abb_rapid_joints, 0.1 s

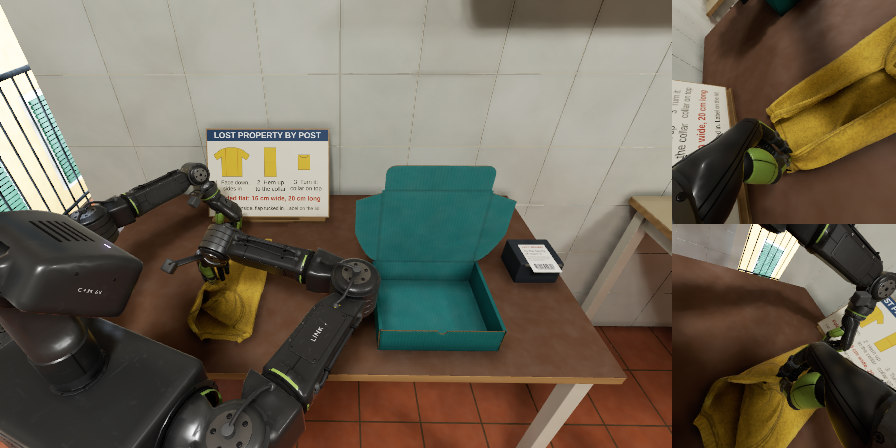R joints 92 12 -84 108 69 -66 43, 389 127 895, 0 1 -100, 54 84 1, 0, tips 14 53 119, 22 59 126, 4 58 126, -12 51 122, -28 53 109. L joints 89 34 -86 51 103 -77 -47, 615 260 844, -11 22 -97, -45 86 25, 0, tips 18 -52 120, 22 -62 127, 3 -49 123, -13 -50 122, -28 -52 109. Torso joints 293. Base. Camera -100 -420 1572, 74 31 -60, 38 -92 -1
T_ROB_R: MoveAbsJ [92.0,11.8,-84.5,107.6,69.4,-66.0,43.0], vmax, fine, tool0;
T_ROB_R: g_MoveTo 0.0;
T_ROB_R: Set_thumb [14.5,53.1,118.5];
T_ROB_R: Set_index [22.1,58.6,125.8];
T_ROB_R: Set_middle [4.0,58.0,125.7];
T_ROB_R: Set_ring [-12.3,50.9,121.9];
T_ROB_R: Set_little [-27.6,52.9,109.3];
T_ROB_L: MoveAbsJ [89.2,33.7,-85.6,50.9,103.0,-76.6,-46.8], vmax, fine, tool0;
T_ROB_L: g_MoveTo 0.0;
T_ROB_L: Set_thumb [18.0,-52.4,119.7];
T_ROB_L: Set_index [21.9,-62.3,127.1];
T_ROB_L: Set_middle [3.2,-49.3,122.5];
T_ROB_L: Set_ring [-12.5,-50.3,121.8];
T_ROB_L: Set_little [-27.9,-51.9,109.1];
Set_torso [292.9];
Set_base [0.0,0.0,0.0];

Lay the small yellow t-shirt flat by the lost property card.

T_ROB_R: MoveAbsJ [89.4,14.4,-83.7,107.4,70.5,-64.5,36.1], vmax, fine, tool0;
T_ROB_R: Set_thumb [20.3,78.6,101.3];
T_ROB_R: Set_index [19.7,33.6,113.6];
T_ROB_R: Set_middle [4.9,44.2,119.2];
T_ROB_R: Set_ring [-12.3,50.8,121.9];
T_ROB_L: MoveAbsJ [89.4,31.8,-86.5,49.3,102.0,-77.3,-46.3], vmax, fine, tool0;
T_ROB_L: Set_thumb [21.6,-80.5,100.2];
T_ROB_L: Set_index [19.3,-31.7,113.1];
T_ROB_L: Set_middle [4.4,-43.2,118.8];
T_ROB_L: Set_ring [-12.5,-50.2,121.8];
T_ROB_L: Set_little [-27.8,-51.9,109.1];
Set_torso [294.0];
